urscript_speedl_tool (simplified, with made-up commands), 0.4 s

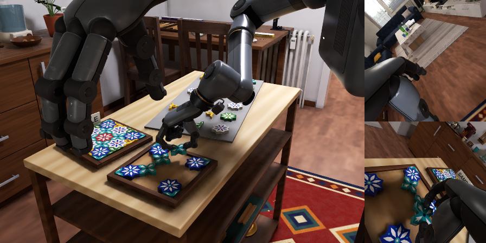R -18 454 771, -1 100 0, -100 -1 9, 15, tips 17 24 108, 26 67 110, 6 45 64, -13 42 57. L -66 123 289, 0 100 -1, 63 0 77, 96, tips 17 13 122, 29 -106 123, 6 -107 125, -18 -107 121. Base. Camera 1285, -1 44 90, 100 1 0

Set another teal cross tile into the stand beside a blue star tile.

right: speedl(in_tool([0.082, 0.006, 0.029, 0.00, 0.01, -0.12]), a=5)
right: rq_move(254)
right: set_thumb([0.000, 0.000, 0.000])
right: set_index([0.000, 0.000, 0.000])
right: set_middle([0.000, 0.000, 0.000])
right: set_ring([0.000, 0.000, 0.000])
left: speedl(in_tool([0.000, 0.000, 0.000, 0.00, 0.00, 0.00]), a=5)
left: rq_move(0)
left: set_thumb([0.000, 0.000, 0.000])
left: set_index([0.000, 0.000, 0.000])
left: set_middle([0.000, 0.000, 0.000])
left: set_ring([0.000, 0.000, 0.000])
set_base([0.000, 0.000, 0.000])
